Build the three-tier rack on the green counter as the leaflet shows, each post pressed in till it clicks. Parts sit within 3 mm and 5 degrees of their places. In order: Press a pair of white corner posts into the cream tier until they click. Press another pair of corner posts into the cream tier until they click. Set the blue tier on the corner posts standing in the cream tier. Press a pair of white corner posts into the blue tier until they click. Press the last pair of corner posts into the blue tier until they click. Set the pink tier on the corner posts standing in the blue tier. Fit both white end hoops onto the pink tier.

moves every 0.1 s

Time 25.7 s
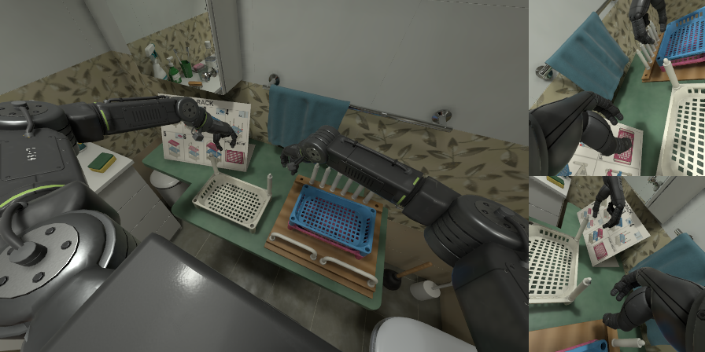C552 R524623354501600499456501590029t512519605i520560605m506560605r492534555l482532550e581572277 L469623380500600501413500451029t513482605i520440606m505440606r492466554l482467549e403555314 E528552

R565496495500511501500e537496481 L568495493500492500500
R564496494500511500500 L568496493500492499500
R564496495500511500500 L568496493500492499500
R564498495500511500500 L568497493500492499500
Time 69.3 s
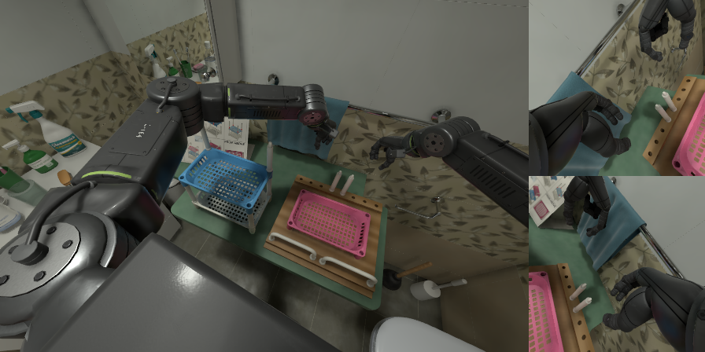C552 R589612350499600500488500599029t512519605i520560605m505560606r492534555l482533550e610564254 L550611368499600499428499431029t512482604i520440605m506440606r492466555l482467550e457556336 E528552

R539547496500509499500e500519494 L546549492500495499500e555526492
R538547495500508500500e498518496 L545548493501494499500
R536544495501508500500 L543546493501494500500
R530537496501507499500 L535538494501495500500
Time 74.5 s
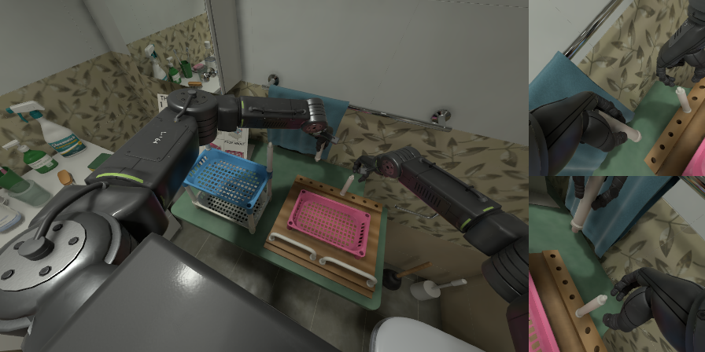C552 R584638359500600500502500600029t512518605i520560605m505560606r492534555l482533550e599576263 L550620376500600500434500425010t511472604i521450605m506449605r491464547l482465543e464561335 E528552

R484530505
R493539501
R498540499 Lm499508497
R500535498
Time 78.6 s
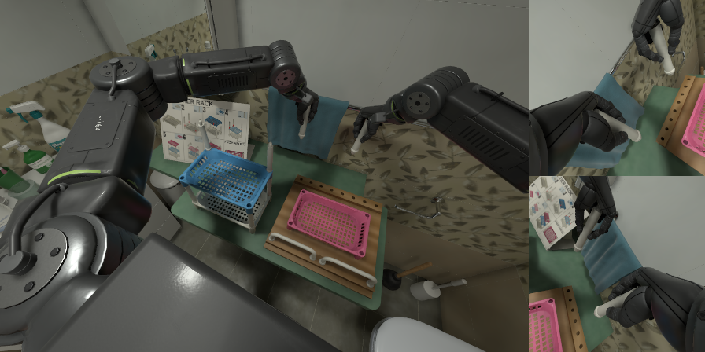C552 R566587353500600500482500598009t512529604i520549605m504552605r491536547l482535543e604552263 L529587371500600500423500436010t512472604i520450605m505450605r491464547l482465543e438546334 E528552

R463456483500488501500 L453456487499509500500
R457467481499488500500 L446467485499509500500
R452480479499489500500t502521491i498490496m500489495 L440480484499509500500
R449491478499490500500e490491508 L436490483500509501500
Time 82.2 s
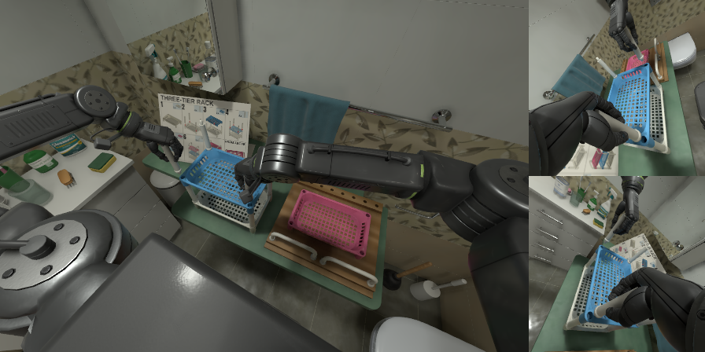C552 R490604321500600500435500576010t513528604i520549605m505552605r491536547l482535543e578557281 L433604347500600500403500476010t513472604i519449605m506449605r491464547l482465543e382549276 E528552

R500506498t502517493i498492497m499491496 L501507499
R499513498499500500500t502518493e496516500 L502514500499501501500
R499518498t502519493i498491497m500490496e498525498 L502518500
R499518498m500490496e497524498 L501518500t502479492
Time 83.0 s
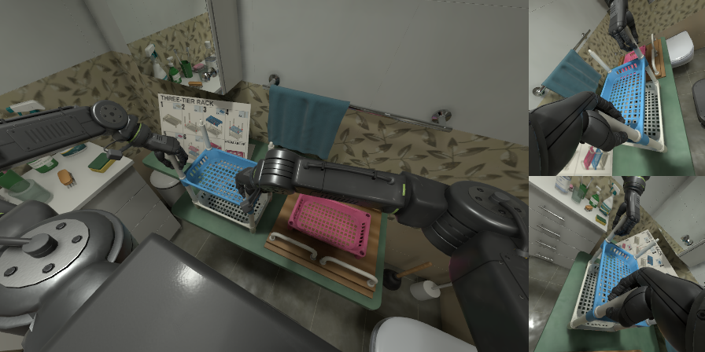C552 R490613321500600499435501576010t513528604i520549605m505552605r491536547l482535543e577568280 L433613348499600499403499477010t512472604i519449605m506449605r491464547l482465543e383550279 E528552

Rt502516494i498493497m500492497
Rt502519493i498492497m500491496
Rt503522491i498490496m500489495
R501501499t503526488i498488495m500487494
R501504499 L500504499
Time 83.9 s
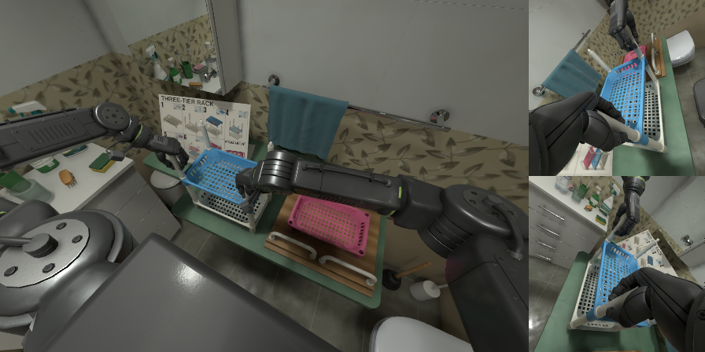C552 R489614323500600500435500576009t512528604i520548604m506552605r491536547l482535543e576570281 L433614349500600500403499477010t512472604i519450605m505449604r491464547l482465543e383550282 E528552

Lt504476489i498511495m499511495
Lt504474488i498512495m500511495
L500509501t504473488
R501505500 L500501500m500511495
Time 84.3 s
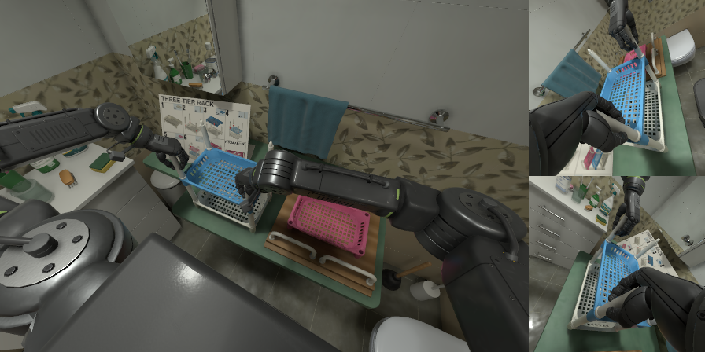C552 R489614323500600499435500576009t512528604i520548605m505552605r491536547l482535543e576571281 L433614349499600500403499477010t512472604i520450604m505450604r491464547l482465543e383550282 E528552

R501501500 L500493499
R501500499 L500492499499500500500
Rt503523490i498490496
Rm500489495 L501494498t504475489
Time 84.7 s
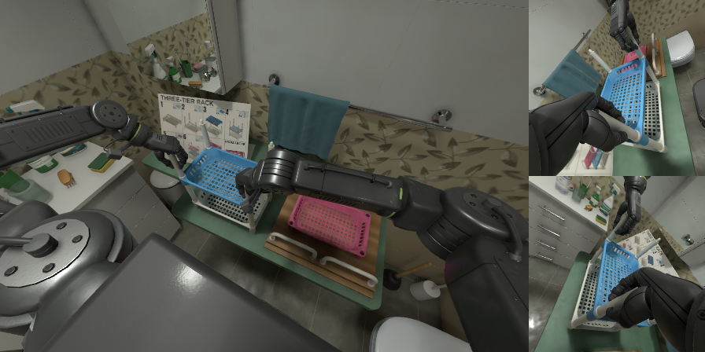C552 R490614321500600499435501576009t513528604i520548605m505552605r491536547l482535543e577570279 L433613348499600499403499477010t512472604i520450605m505449605r491464547l482465543e383550279 E528552

Rt503522491 Lt503476490
Ri498491496 Lt503477491i498512496m499511495
Rm499489495 Lt503478491i498511496m499510495
L500499498t503479491
R500497498 L500503498t503481492i498510496m500508496
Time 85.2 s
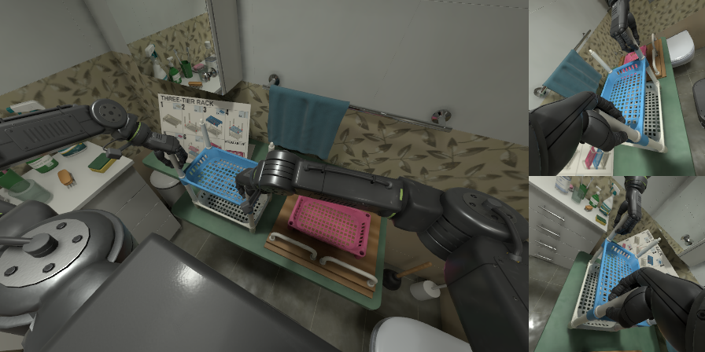C552 R490614321500600499435501576009t513528604i520549605m505552605r491536547l482535543e577570279 L433612348499600499403499477010t512472604i520450605m504450605r491464547l482465543e383550279 E528552

R500493499 L500507498t502482493
R500493499t502520492i498491497m500490496
Rt502517494i498493498m500492497
R501497498t502519493i498492497m500491496 L501502498t503480492
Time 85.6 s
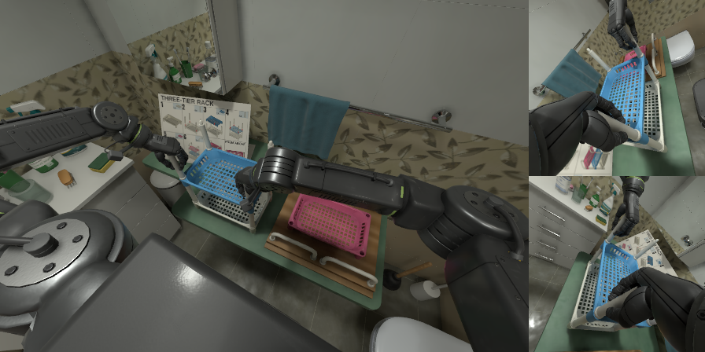C552 R490612321500600498435502576010t513528604i520549605m505552605r491536547l482535543e577569280 L433614348500600499403499477010t512472604i521450605m504450604r491464547l482465543e383550279 E528552

Rt502521492i498490496m500490495 Lt503478491i497511496m500509496
Rt502522491m500489495 Lt503477490i497512495
Rt502520492 Lt503476489m500510495
Rt502515495i499493498m499492497 Lt502481493i498510497m500508497
R501503499t500505498i500498499m500497499 Lt501494498i499503499m500503499
R501506499t500499500i500501500m500501500 L501501499t500501500i500499500m500499500
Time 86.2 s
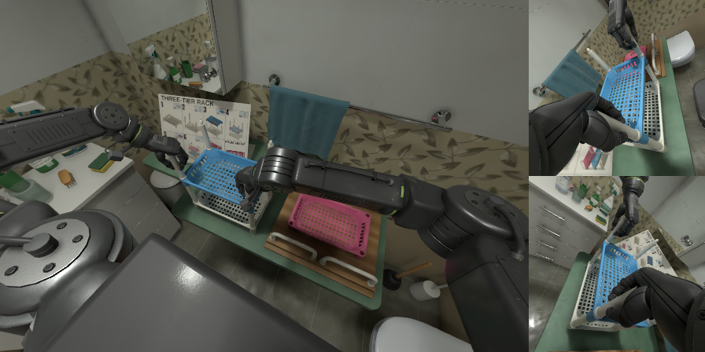C552 R490612321500600498435501576010t512528604i520549605m505552605r491536547l482535543e577570280 L433614348500600499403499477010t512473604i520449605m504450604r491464547l482465543e383550280 E528552

R501506499t500499500 Lt500501500i500499500
Rt500499500i499502500m500502500 L500500499t500501500i500498500m500498500
Rt500498500i499502500m500502500 Lt500502500i500498500m500497500
R500498499t500494500i500507500m500506500r500499501l500500501 L499498499t500506500i500494500m500493500r500501501l500500501
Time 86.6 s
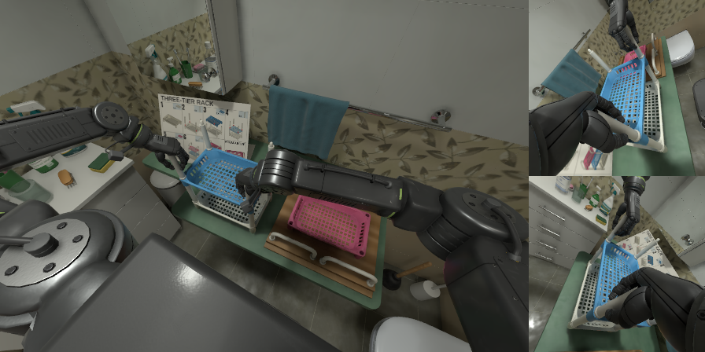C552 R490614321500600499435501576015t512525604i519552605m505555605r491536547l482535543e577570280 L433614348499600499403499477015t512475604i520447605m504447604r491464547l482465543e383550280 E528552

R500491499t500490500i500511500m500509500r501498503 L500490499t501509500i500490500m501490501l501502502
R500481498t500492500m500506500r500499505l500499503 L500480499i500492500r500502505l500502504
R500467498i500505500l501498505 L501466498r500501503l500501503
R500456497r500500502e500467506 L501456497r500501506
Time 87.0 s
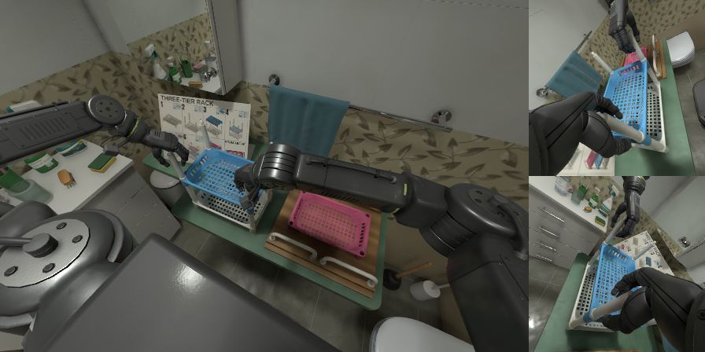C552 R490608321500600499435501576033t512517604i520562605m505562605r491534551l482534546e577568280 L433608348499600499403499477033t513483604i520438605m505438605r492466551l482467546e383549278 E528552

R501450498r500500502l500500503e501452506 L501450497l500500501
R501450498l500500501e500444504 L501450498l500500501e500500499
R500458499r500500502l500500501e498453502 L500458499l500500501
R500469499r500500502l500500501e498465500 L500469499r500500501l501500501
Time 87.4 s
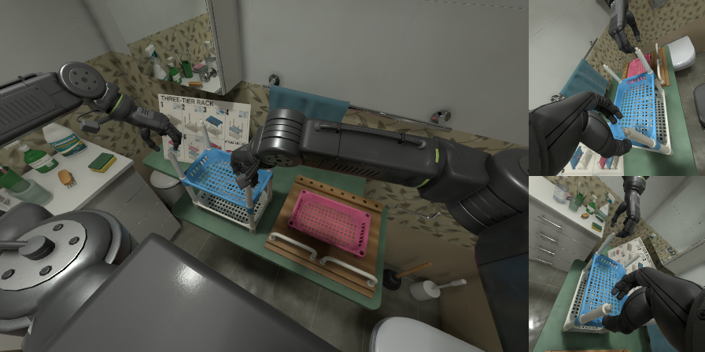C552 R490591321500600499435501576034t512516604i520562605m505562605r491534553l482533549e578550282 L433591348499600499403499477034t513484604i520438605m505438605r492466555l482467547e382549277 E528552

R500482499e497480500 L500482499l501500501
Ll500500501
R501498498r500500501l501500501 Ll500500502
hold
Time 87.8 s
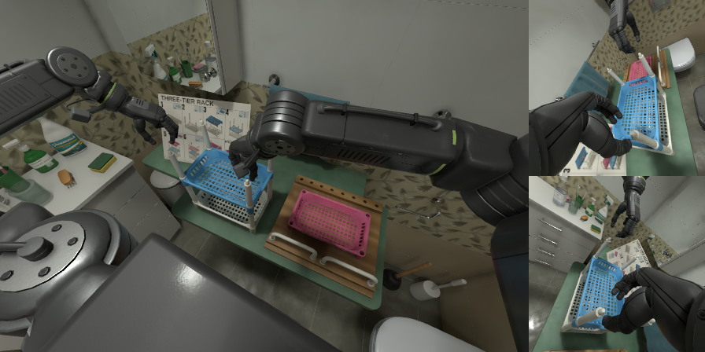C552 R490587321500600498435501576034t512516604i520562605m505562605r492534555l482533550e577545281 L433587348499600499403499477034t513484604i520438605m505438605r492466556l482467550e382549277 E528552

L501499498
hold
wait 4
B497501505
B487502519
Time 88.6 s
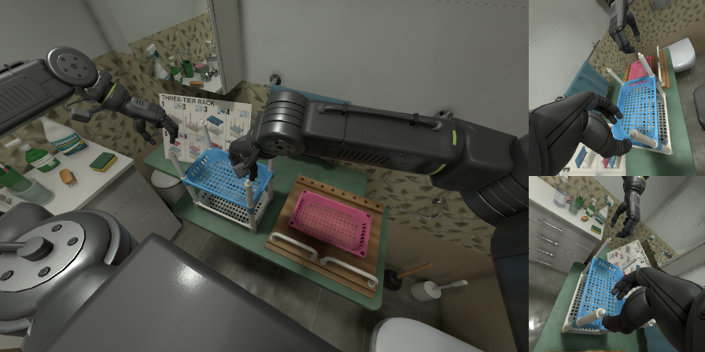C552 R489587321500600498435501576034t512516604i520562605m505562605r492534556l482533550e577545280 L433587347499600499403499477034t513484604i520438605m505438605r492466556l482467550e382548277 E528552

B473504536
B462505551
B457506558
B458506557
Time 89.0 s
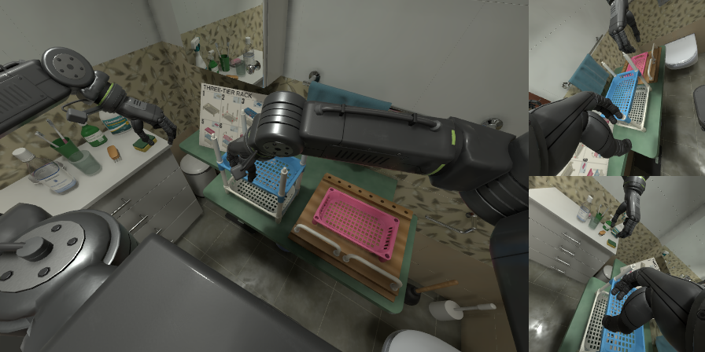C552 R489587320500600499434501575034t512516604i520562605m505562605r492534556l482533550e581545281 L433587347500600499403500477034t513484604i520438605m505438605r492466556l482467550e386548280 E528552

B465505547
B477504531
R509502504
hold
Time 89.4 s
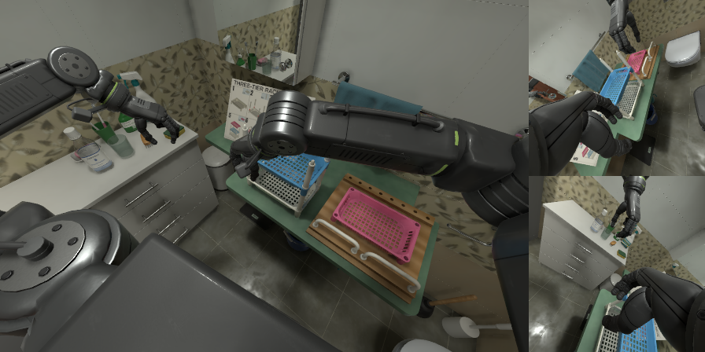C552 R491587322500600499435501576034t512516604i520562605m505562605r492534556l482533550e579546283 L434587348500600499403500477034t513484604i520438605m505438605r492466556l482467550e384549279 E528552

hold
hold
hold
hold
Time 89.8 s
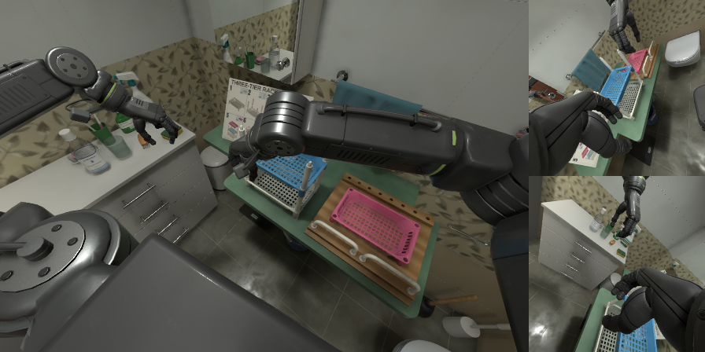C552 R489587321500600498435501576034t512516604i520562605m505562605r492534556l482533550e577545281 L433587347499600499403499477034t513484604i520438605m505438605r492466556l482467550e382548277 E528552

hold
hold
hold
hold
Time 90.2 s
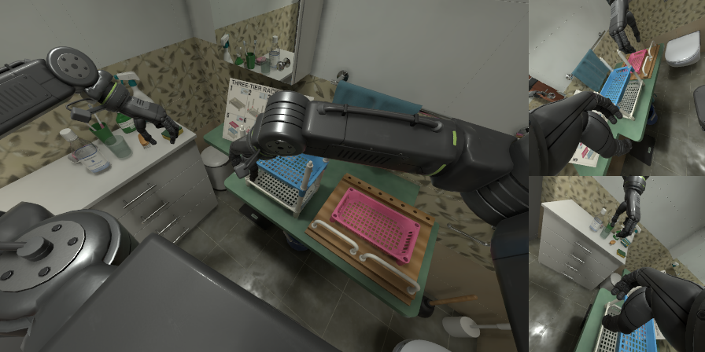C552 R490587321500600498435501576034t512516604i520562605m505562605r492534556l482533550e577546281 L433587348499600499403499477034t513484604i520438605m505438605r492466556l482467550e382548277 E528552

hold
hold
R511499498500502500500 L511499496500499500500
R524499500500505500500 L524499495500498500500
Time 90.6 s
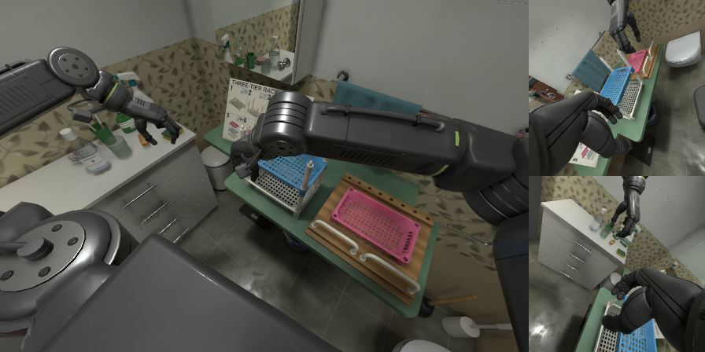C552 R492587321500600499435501576034t512516604i520562605m505562605r492534556l482533550e579546281 L435587347499600499403499476034t513484604i520438605m505438605r492466556l482467550e383548277 E528552

R541499502500508501500 L542498493500496500500
R553498503500510501500 L554498490500495500500
R561498503500512501500 L562498488500494500500
R564498503500513501500 L565497488501494500500
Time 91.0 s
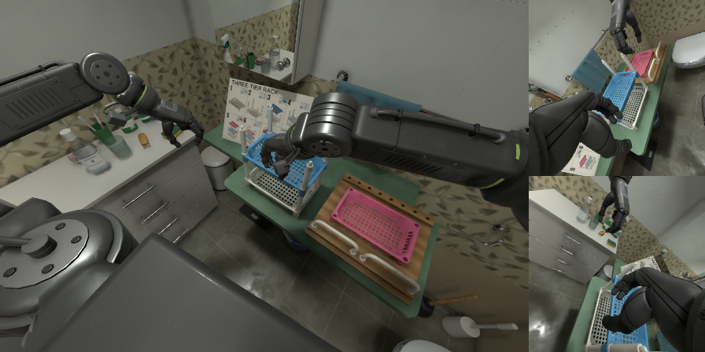C552 R510587323498600499446500584034t512516604i520562605m505562605r492534556l482533550e591546274 L453587345498600499405498470034t513484604i520438605m505438605r492466556l482467550e383548282 E528552

R564498503500513501500e541500469 L566497487501494499500
R564498503500513501500e537499468 L566498488501494499500
R564498503500513501500 L566498488500494499500
R564498503500513500500 L566498488500494499500
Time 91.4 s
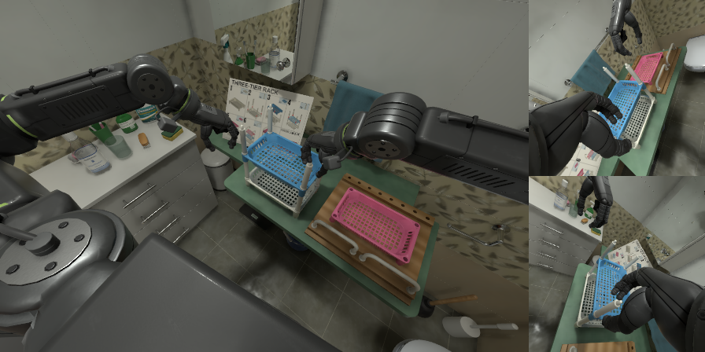C552 R532586324496600500460499592034t512516604i520562605m505562605r492534556l482533550e605547263 L476586341499600499407498463034t513484604i520438605m505438605r492466556l482467550e389550296 E528552

R565498503500513500500 L567497488500494499500
R565498503500513500500 L567497488501494499500
R565498503500513501500 L567497487501494499500e549507553
R564498503500513501500 L566498487501493499500
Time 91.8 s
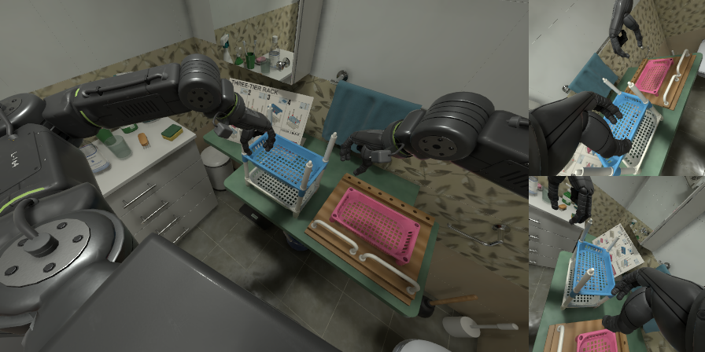C552 R555586326495600500475499597034t512516604i520562605m505562605r492534556l482533550e614548250 L500585337499600499410499456034t513484604i520438605m505438605r492466556l482467550e403554315 E528552

R564498503500513501500 L566498487501493500500
R564498503500513501500e515500471 L566498488500493500500e566498542
R565498503500513501500e511498475 L567498488500494499500e568488535
R564498503500513500500 L566497488501494499500e567476527
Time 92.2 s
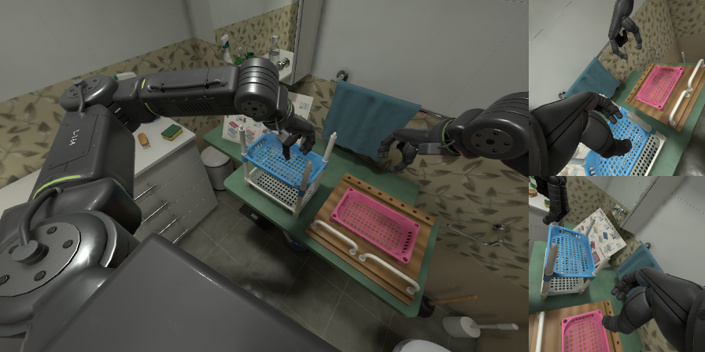C552 R577585328493600501490499600034t512516604i520562605m505562605r492534556l482533550e620549240 L523585333499600498414499449034t513484604i520438605m505438605r492466556l482467550e425553330 E528552

R564497503500513500500 L565498488501494500500e569471520
R563498503500513500500 L565498488501494500500e570468513
R563503503501514501500 L564504489501493500500e571476507
R561511503501515501500 L562511490501493499500e568481501
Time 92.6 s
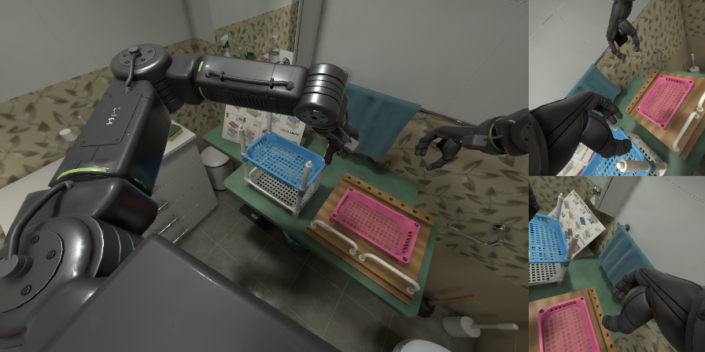C552 R600586329492600502507499600034t512516604i520562605m505562605r492534556l482533550e622549233 L546586330499600499418498443034t513484604i520438605m505438605r492466556l482467550e450543336 E528552

R553526503501515501500 L554526491501493499500e561495498
R543541502500516500500 L543540493501493499500e551510497
R529553502500515500500 L530553495501493499500e541525497
R519560501500515500500 L520560497501493499500e532534497
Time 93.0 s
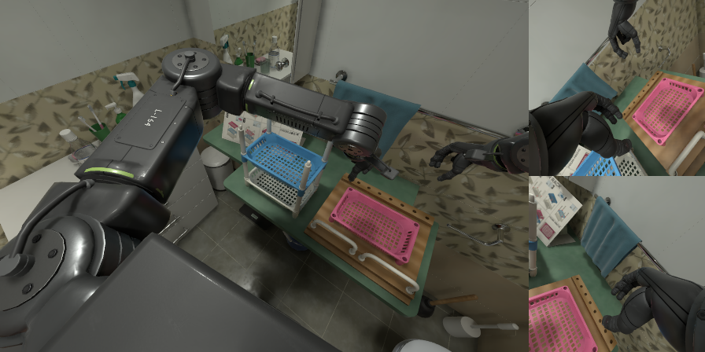C552 R615600331491600503525499597034t512516604i520562605m505562605r492534556l482533550e622554231 L561600327499600499423499436034t513484604i520438605m505438605r492466556l482467550e469544335 E528552

R513563501500514500500e497516504 L514564498501493499500e526538496
R512564501501513500500e495528507 L513565498500493499500e524539494
R512565500501513500500 L512566498500493500500e525541491
R512566500501513501500 L513567498501494500500
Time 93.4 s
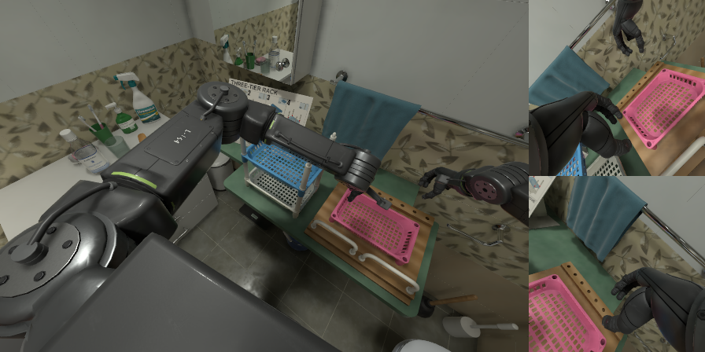C552 R620623331491599505541499591034t512516604i520562605m505562605r492534556l482533550e621563233 L567623326499600499429499430034t513484604i520438605m505438605r492466556l482467550e479557333 E528552

R511565500500514501500 L513566499501494500500
R511565500500514501500 L512566499501494500500
R510563501501513500500 L511564499501494499500
R510560501501512500500 L510561498501494499500
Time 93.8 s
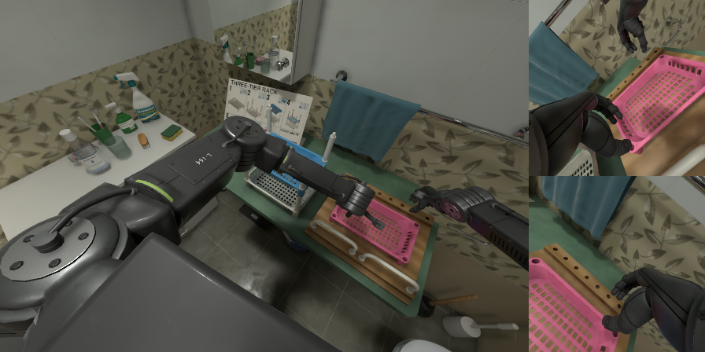C552 R625646331491599506555500583034t512516604i520562605m505562605r492534556l482533550e617574237 L572645325500600500434500425034t513484604i520438605m505438605r492466556l482467550e486572327 E528552

R507549500501510500500e483525517 L508550498501495499500
R505537500500508500500 L505538499501496500500
R501521500 L501522500
hold
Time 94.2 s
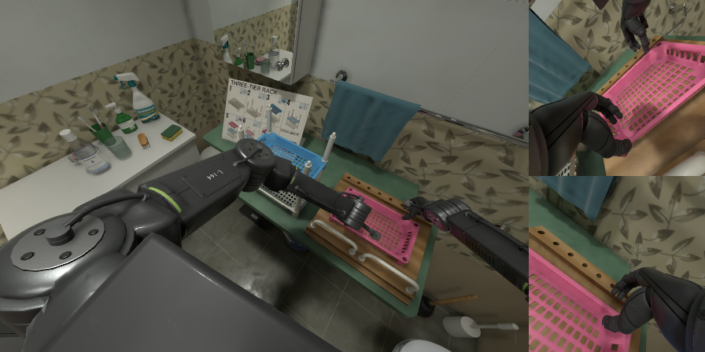C552 R628658331490599507562500578034t512516604i520562605m505562605r492534556l482533550e612581241 L574658325500600500437500422034t513484604i520438605m505438605r492466556l482467550e491582321 E528552

hold
R498499499
hold
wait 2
R498499500 L498500501
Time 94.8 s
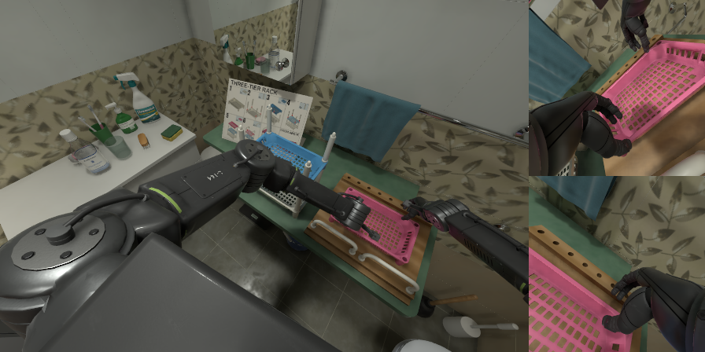C552 R628658331491599507562500578034t512516604i520562605m505562605r492534556l482533550e612582242 L574658325500600501437500422034t513484604i520438605m505438605r492466556l482467550e491583321 E528552

R497498501 L497500502
hold
hold
R498499499
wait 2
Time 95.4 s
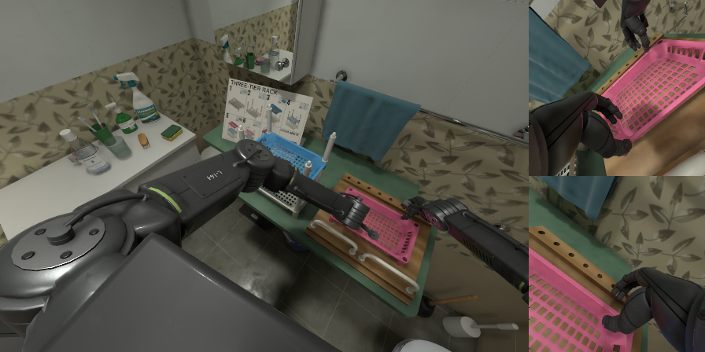C552 R627658332491599507562500578034t512516604i520562605m505562605r492534556l482533550e612582242 L574658326500600501437500422034t513484604i520438605m505438605r492466556l482467550e491583321 E528552

R497506500 L498506499
R496514500 L497514500
R496522500 L497522500
R497525500 L497525500e505513490
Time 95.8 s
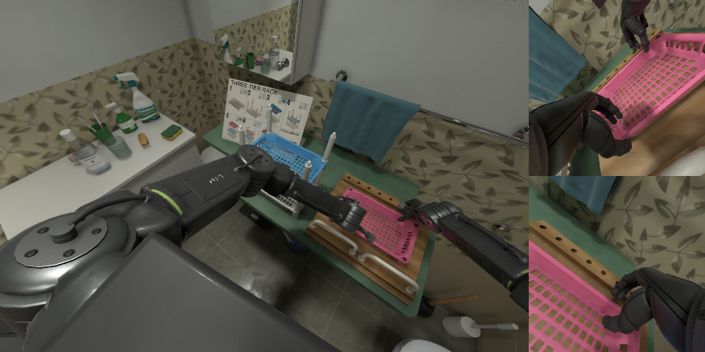C552 R627664332491599507562500578034t512516604i520562605m505562605r492534556l482533550e610584243 L574664326499600500437500422034t513484604i520438605m505438605r492466556l482467550e491585319 E528552

R498523499 L498524499e506511490
R498519499 L498520499
L498512499
R498504499
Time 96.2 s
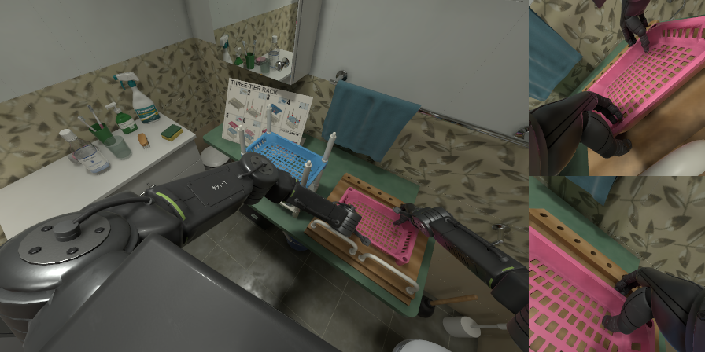C552 R627670332491599507562500578034t512516604i520562605m505562605r492534556l482533550e606588246 L573670326500600500437500422034t513484604i520438605m505438605r492466556l482467550e493589316 E528552

hold
hold
hold
Rt500505500i500495500m500495500 Lt500496500i500504500m500505500
hold
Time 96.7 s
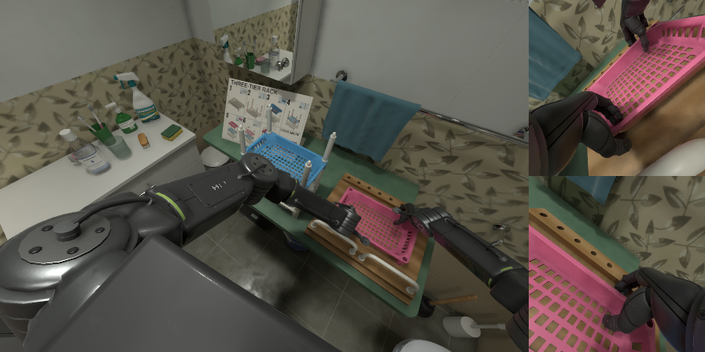C552 R627670332491599507562500578029t512518604i520560605m505560605r492534556l482533550e606588246 L573670326500600501437500422030t513482604i520440605m505440605r492466556l482467550e493589316 E528552

Ri500495500m500495500 Lt500496500i500504500m500505500
Rt500504500i500495500m500494500 Lt500497500i500504500m500505500
Ri500495500m500495500 Lt500497500i500504500m500505500
Rt500504500i500495500m500494500 Lt500497500i500504500m500505500
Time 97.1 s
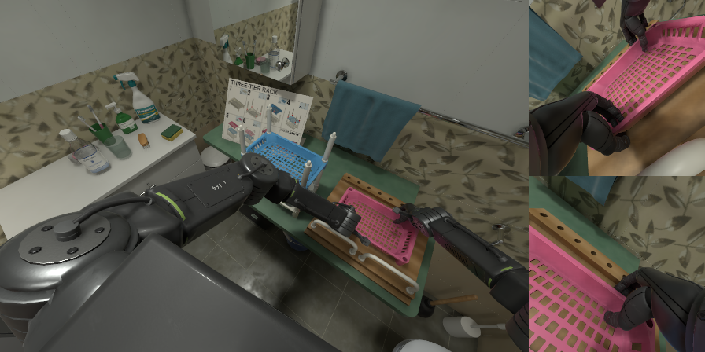C552 R627670332491599507562500578018t512523604i520554605m505553606r492534556l482533550e606588246 L573670326500600501437500422020t513478604i520445605m505446605r492466556l482467550e493589316 E528552

Rt500504500i500495500m500494500 Lt500497500i500504500m500505500
Rt500504500i500495500m500494500 Lt500496500i500504500m500505500
Rt500504500i500495500m500494500 Li500504500m500506499
Rt500504500i500495500m500494499 Lt500496500i500504500m500506499
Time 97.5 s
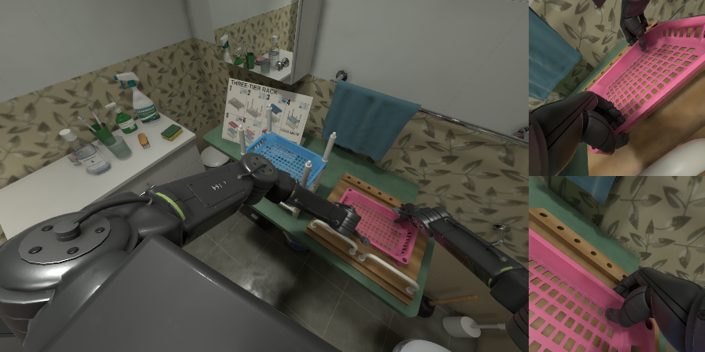C552 R627670332491599507562500578007t512527604i520548606m506546606r492534556l482533550e606588246 L573670326500600501437500422011t513475604i520450605m505452605r492466556l482467550e493589316 E528552

Rt500504500i500494500m500495499 Lt500498500i500505500m500501500
Rt500504500i500495499m500499499 Lt500501500i500505500
Ri500498499 Li500505500
Rt501506498i499496498m499497499l500500499 Li500505500
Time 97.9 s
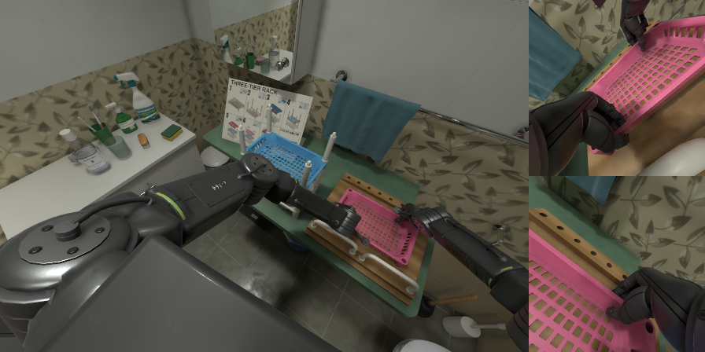C552 R627670332491599507562500578002t512530605i520545605m506544605r492534556l482533550e606588246 L573670326500600501437500422010t512476605i520455605m505452606r492466556l482467550e493589316 E528552

Rt501511496i498494498m499494498r500500497l500500498 Lt501493499i499501499m500503499
Rt502515494i498492497m499492496 Lt501487497i498503498m500506497r500500498l500500498
Rl501500498 Lt501483495i498504497m500508496
Ri498492497r500500498l501500498 Lt501486495r500500497l501500498
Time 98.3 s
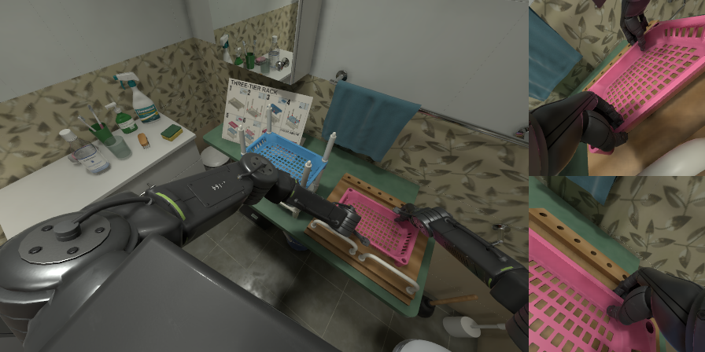C552 R627670332491599507562500578000t513531604i520544605m505542605r492534553l483533548e606588246 L573670326500600501437500422004t512472604i519458604m506453605r492466554l482467548e493589316 E528552

R498494499r500500498 L499494499t502487496m499509496l501499498
R498485499r500500498l500500498 L499485500r500500498
R499473499 L499473500499499500500r500500498l500500498
R499462499t501514495m500494497r500500498l500500498 L499462500r500500498l500500498
